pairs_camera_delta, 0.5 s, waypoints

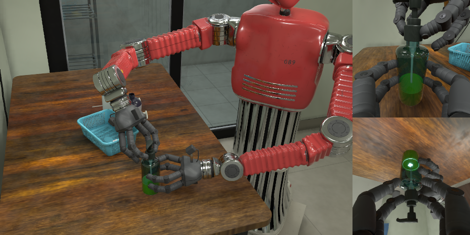R -89 105 1103, 43 89 14, 60 -39 70, 38, tips 18 -27 147, 18 27 147, -18 20 144, -18 -20 144. L -72 170 1128, -100 9 3, -2 -51 86, 49, tips 18 33 146, 18 -32 146, -18 -32 146, -18 33 146. Camera 784, 3 -86 -51

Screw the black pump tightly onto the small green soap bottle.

R: position x=+2 y=-1 z=-3 rotation rx=+3.4 ry=-2.1 rz=+3.9 grip=-2 thumb thumb_x=+0 thumb_y=+1 thumb_z=+0 index index_x=+0 index_y=-1 index_z=+0 middle middle_x=+0 middle_y=-2 middle_z=+1 ring ring_x=+0 ring_y=+4 ring_z=+1 | L: position x=+0 y=+0 z=+0 rotation rx=+0.1 ry=-0.1 rz=+0.1 grip=-15 thumb thumb_x=+0 thumb_y=-16 thumb_z=-4 index index_x=+0 index_y=+25 index_z=-7 middle middle_x=+0 middle_y=+25 middle_z=-8 ring ring_x=+0 ring_y=-25 ring_z=-7
